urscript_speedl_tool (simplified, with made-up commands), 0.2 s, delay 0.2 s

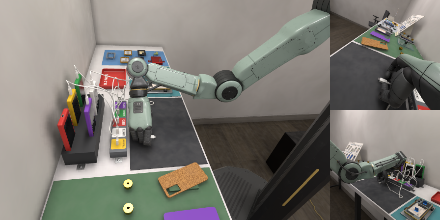R -13 534 504, 19 98 2, -2 2 -100, 6, tips 22 38 129, 24 74 130, 8 52 86, -13 49 77. Base. Camera 532, 5 61 79, 100 -9 0

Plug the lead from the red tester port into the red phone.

speedl(in_tool([0.007, 0.000, -0.042, 0.00, 0.00, 0.00]), a=5)
rq_move(241)
set_thumb([0.000, 0.000, 0.000])
set_index([0.000, 0.000, 0.000])
set_middle([0.000, 0.005, 0.002])
set_ring([0.000, 0.000, 0.000])
set_base([0.000, 0.000, 0.00])
